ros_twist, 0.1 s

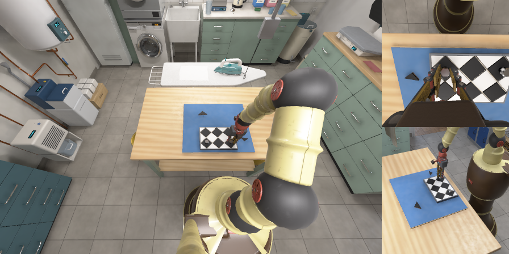R 446 -98 948, 0 0 -100, -6 100 0, 26. Base. Camera 46 190 1809, 51 0 -86, 0 -100 0

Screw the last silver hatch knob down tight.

twist: {linear: {x: 0.000, y: 0.000, z: 0.000}, angular: {x: 0.00, y: 0.00, z: 0.00}}
gripper: {position: 0.041}
cmd_vel: {linear: {x: 0.000, y: 0.000}, angular: {z: 0.00}}
